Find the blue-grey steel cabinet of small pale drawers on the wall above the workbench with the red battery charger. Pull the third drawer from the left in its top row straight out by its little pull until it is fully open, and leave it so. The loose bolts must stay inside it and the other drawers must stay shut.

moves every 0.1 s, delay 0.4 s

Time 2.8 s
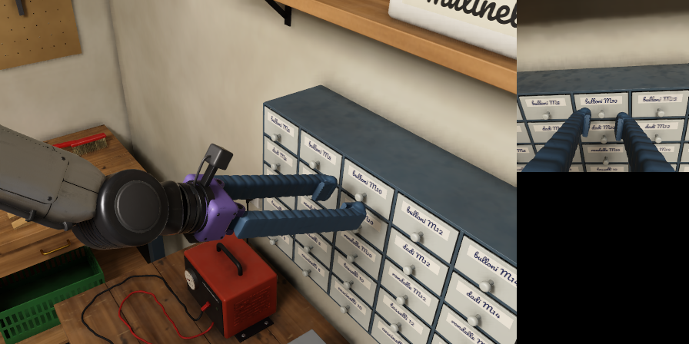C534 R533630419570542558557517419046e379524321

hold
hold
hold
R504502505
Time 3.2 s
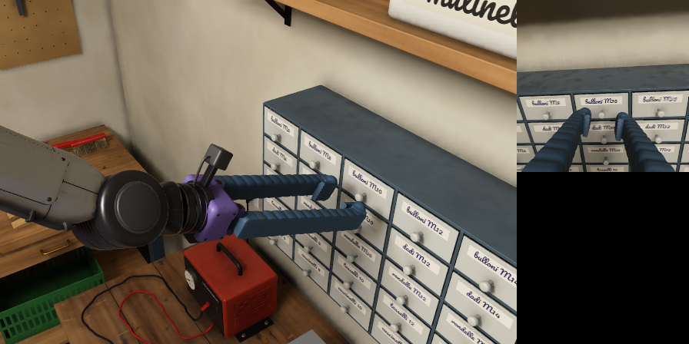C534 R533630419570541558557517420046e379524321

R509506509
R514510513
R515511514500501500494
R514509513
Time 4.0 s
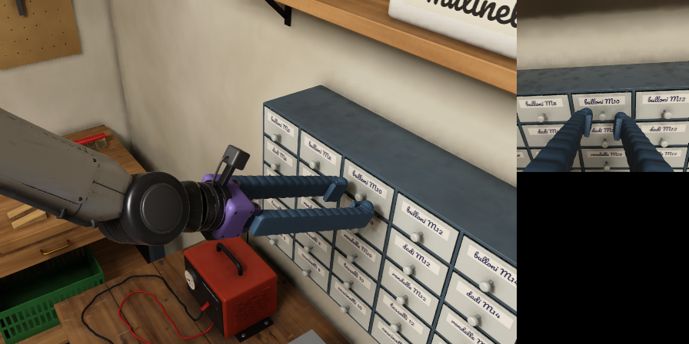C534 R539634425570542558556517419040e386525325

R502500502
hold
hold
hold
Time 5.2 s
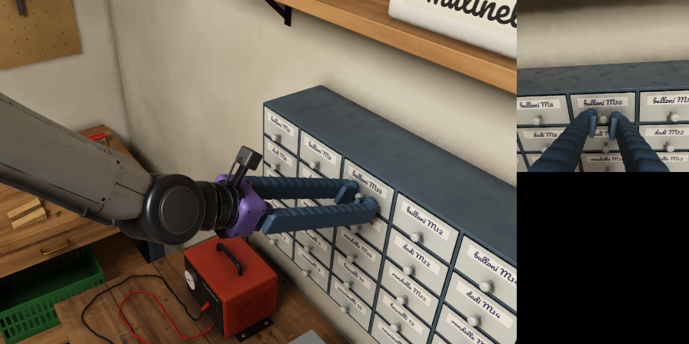C534 R542637428570542558556517419015e393526329

R497500497
R492500494
R483499488
R476499483
R472499480
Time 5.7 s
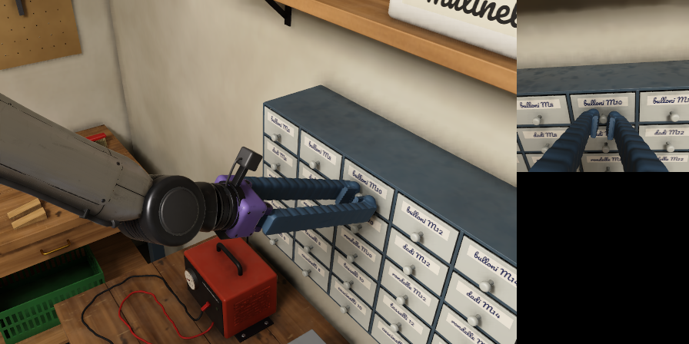C534 R542637428570541558556517419014e393526329

R471499479
R471499479
R472499480
R476499483
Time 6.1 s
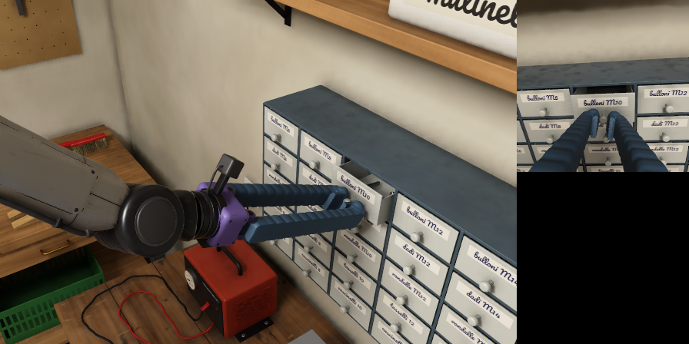C534 R535637423570541558556517419014e387525326

R480499485
R484499489
R488499491
R492499494
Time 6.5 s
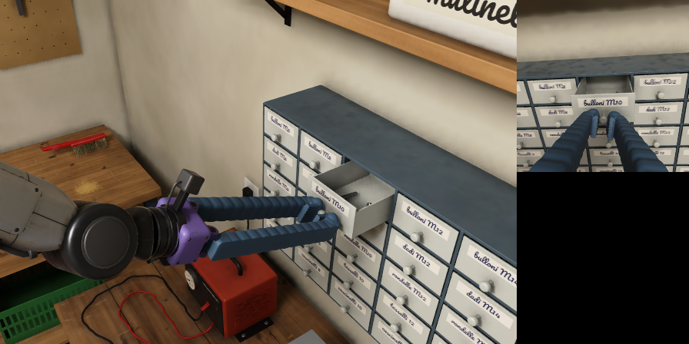C534 R523637415570541558557517419014e376524320

R495498496
hold
hold
R496499497500500500540
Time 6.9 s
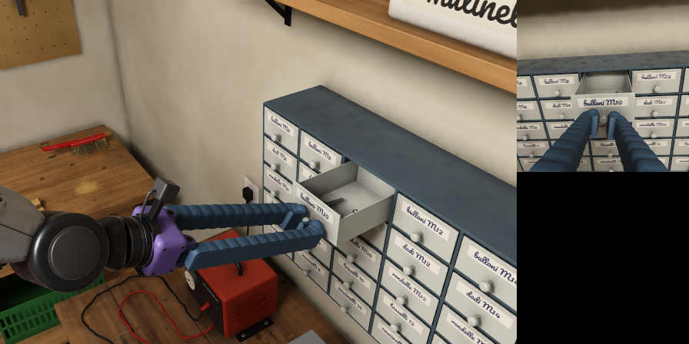C534 R517637410570541558556517419014e368523317

R495501496499500501540
R493505496499500502540
R492508497498500503540
R488518496496499505522
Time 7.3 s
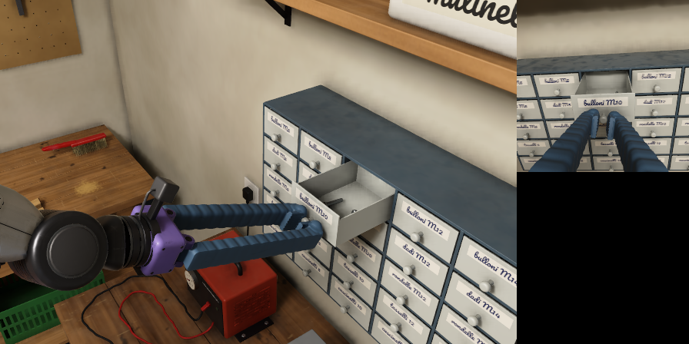C534 R517637410570541558557517419014e367523316

R482525494495498507500
R478527492495498508500
R478526491495498509500
R483521493495499507500
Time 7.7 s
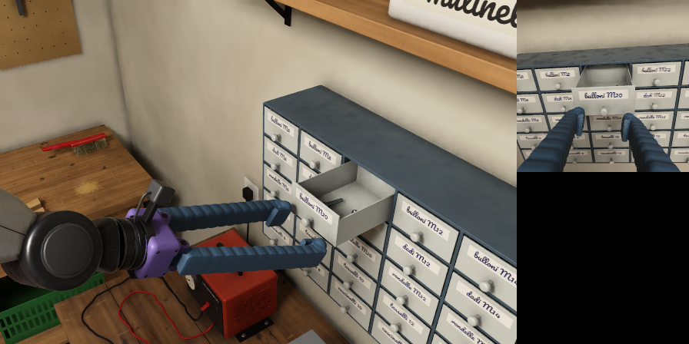C534 R513642408568547557556517419077e365523316

R488515496496499505500
R493507498
hold
R500500500
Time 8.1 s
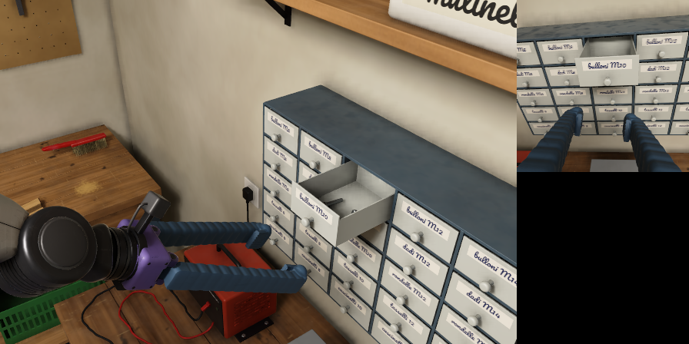C534 R505651405562556555556518419077e364524315

hold
hold
R499499500
hold
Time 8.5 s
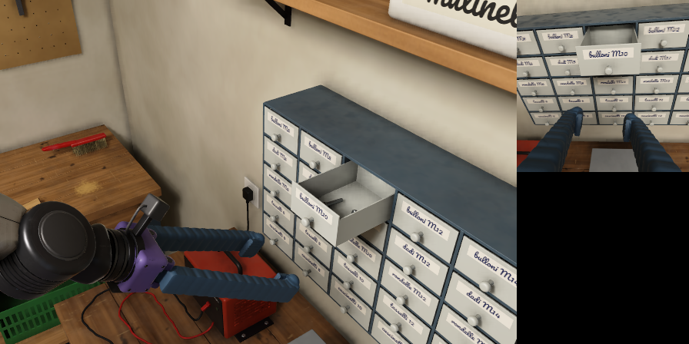C534 R503654404560559554556517419077e363524315

hold
hold
hold
hold
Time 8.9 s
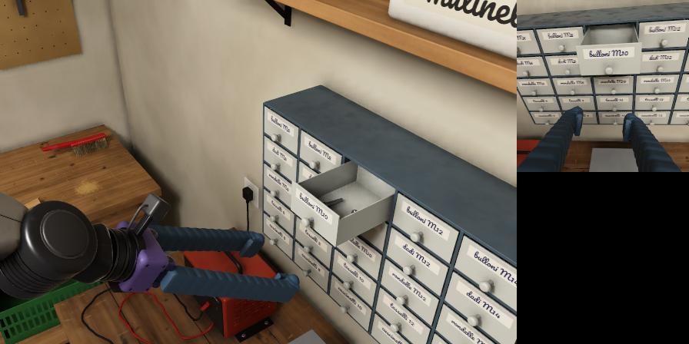C534 R503654404560559554556517419077e363524315

hold
hold
hold
hold
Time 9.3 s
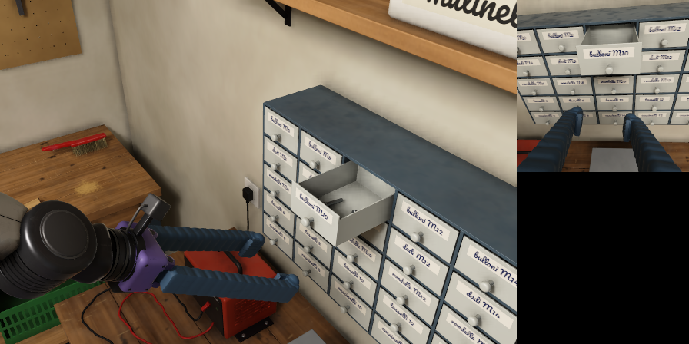C534 R503654404560559554556517419077e363524315

hold
hold
hold
hold
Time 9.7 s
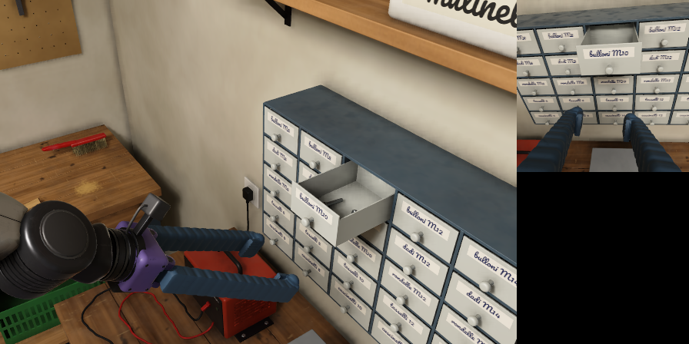C534 R503654404560559554556517419077e363524315

done
